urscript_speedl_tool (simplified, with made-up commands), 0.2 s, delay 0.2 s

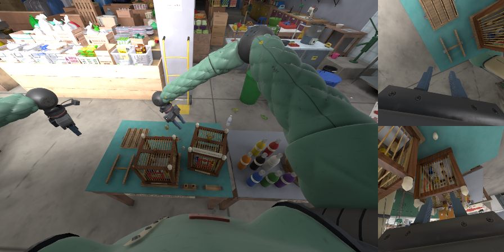R -44 605 534, 57 78 -24, 38 0 92, 42. L -597 530 421, 0 100 0, 74 0 -67, 40. Base. Head -7 49. Camera 1680, 0 76 65, 100 -1 0

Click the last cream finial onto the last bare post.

right: speedl(in_tool([0.174, 0.023, 0.204, 0.01, -0.02, 0.00]), a=5)
right: rq_move(157)
left: speedl(in_tool([0.000, 0.000, 0.000, 0.00, 0.00, 0.00]), a=5)
left: rq_move(163)
set_base([0.000, 0.000, 0.00])
set_head([0.00, 0.00])
